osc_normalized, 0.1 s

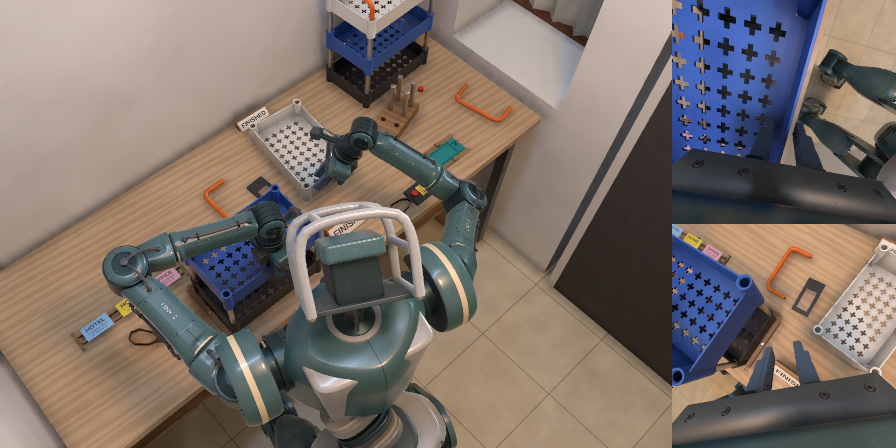R 498 -160 914, 25 43 -87, 87 -49 1, 27. L 332 39 885, 0 0 -100, -97 -25 0, 27. Base. Camera -447 294 2317, 48 -26 -84, -46 -89 1

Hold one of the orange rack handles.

[0.000, 0.000, 0.000, 0.000, 0.000, 0.000, 0.51, 0.000, 0.000, 0.006, 0.000, 0.000, 0.000, 0.51, 0.000, 0.000, 0.000]
